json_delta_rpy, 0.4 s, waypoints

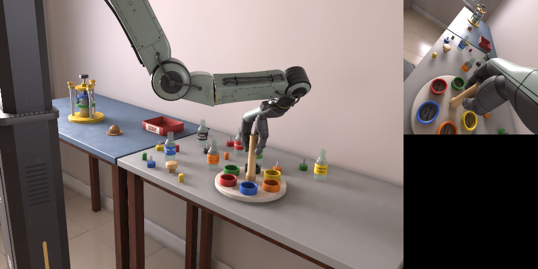R 528 -113 135, 1 0 -100, 3 100 0, 19, tips 20 37 148, 31 76 150, 8 74 149, -13 48 79. Base. Camera -277 -937 561, 56 77 -32, 82 -58 4

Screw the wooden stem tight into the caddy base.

{"arm": {"position": {"x": -1.6, "y": 2.5, "z": -0.7}, "rotation": {"roll": 0.0, "pitch": 0.3, "yaw": -29.5}, "grip": 0.01, "thumb": {"thumb_x": 1.8, "thumb_y": 26.0, "thumb_z": -9.0}, "index": {"index_x": -2.2, "index_y": -14.4, "index_z": -4.4}, "middle": {"middle_x": -1.0, "middle_y": -10.5, "middle_z": -4.8}, "ring": {"ring_x": 0.0, "ring_y": 0.0, "ring_z": -5.1}}}
